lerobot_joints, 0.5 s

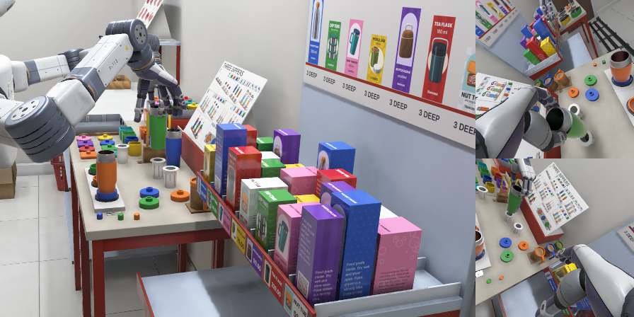R joints 101 68 -68 115 99 -82 15, 474 -250 1165, 0 0 -100, 82 57 0, 96, tips 15 -12 123, 21 106 124, 4 106 125, -13 107 122, -28 104 102. L joints 93 47 -74 95 106 -73 -21, 555 144 1091, 0 1 -100, -35 94 0, 43, tips 15 -18 124, 24 -75 125, 6 -76 125, -10 -42 57, -22 -41 52. Torso joints 671. Base. Camera 228 -1577 1471, 32 90 -29, 95 -32 5
{"right_j1.pos": 101.3, "right_j2.pos": 68.2, "right_j3.pos": -67.7, "right_j4.pos": 115.0, "right_j5.pos": 98.8, "right_j6.pos": -81.5, "right_j7.pos": 15.5, "right_grip.pos": 100, "right_thumb_x.pos": 15.0, "right_thumb_y.pos": -12.1, "right_thumb_z.pos": 123.1, "right_index_x.pos": 21.1, "right_index_y.pos": 105.7, "right_index_z.pos": 124.2, "right_middle_x.pos": 4.0, "right_middle_y.pos": 106.4, "right_middle_z.pos": 125.3, "right_ring_x.pos": -12.5, "right_ring_y.pos": 106.7, "right_ring_z.pos": 121.6, "right_little_x.pos": -28.2, "right_little_y.pos": 104.4, "right_little_z.pos": 102.2, "left_j1.pos": 92.8, "left_j2.pos": 47.1, "left_j3.pos": -74.3, "left_j4.pos": 94.9, "left_j5.pos": 106.2, "left_j6.pos": -73.0, "left_j7.pos": -21.0, "left_grip.pos": 45, "left_thumb_x.pos": 15.1, "left_thumb_y.pos": -17.6, "left_thumb_z.pos": 124.1, "left_index_x.pos": 23.8, "left_index_y.pos": -75.3, "left_index_z.pos": 125.0, "left_middle_x.pos": 6.3, "left_middle_y.pos": -76.0, "left_middle_z.pos": 125.0, "left_ring_x.pos": -9.9, "left_ring_y.pos": -41.5, "left_ring_z.pos": 56.9, "left_little_x.pos": -21.9, "left_little_y.pos": -41.4, "left_little_z.pos": 51.6, "t1.pos": 671.0, "forward.pos": 0.0, "left.pos": 0.0, "turn_left.pos": 0.0}

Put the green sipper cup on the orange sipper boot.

{"right_j1.pos": 101.3, "right_j2.pos": 68.2, "right_j3.pos": -67.9, "right_j4.pos": 115.0, "right_j5.pos": 98.8, "right_j6.pos": -81.4, "right_j7.pos": 15.5, "right_grip.pos": 100, "right_thumb_x.pos": 14.9, "right_thumb_y.pos": -12.0, "right_thumb_z.pos": 123.1, "right_index_x.pos": 21.1, "right_index_y.pos": 105.6, "right_index_z.pos": 124.3, "right_middle_x.pos": 3.9, "right_middle_y.pos": 106.3, "right_middle_z.pos": 125.3, "right_ring_x.pos": -12.6, "right_ring_y.pos": 106.7, "right_ring_z.pos": 121.6, "right_little_x.pos": -28.2, "right_little_y.pos": 104.3, "right_little_z.pos": 102.2, "left_j1.pos": 92.1, "left_j2.pos": 54.6, "left_j3.pos": -76.2, "left_j4.pos": 119.4, "left_j5.pos": 106.0, "left_j6.pos": -66.5, "left_j7.pos": -11.1, "left_grip.pos": 30, "left_thumb_x.pos": 18.1, "left_thumb_y.pos": -46.6, "left_thumb_z.pos": 117.1, "left_index_x.pos": 22.0, "left_index_y.pos": -60.8, "left_index_z.pos": 122.1, "left_middle_x.pos": 6.2, "left_middle_y.pos": -61.6, "left_middle_z.pos": 120.9, "left_ring_x.pos": -9.9, "left_ring_y.pos": -42.4, "left_ring_z.pos": 56.0, "left_little_x.pos": -21.6, "left_little_y.pos": -41.5, "left_little_z.pos": 51.4, "t1.pos": 671.4, "forward.pos": 0.0, "left.pos": 0.0, "turn_left.pos": 0.0}
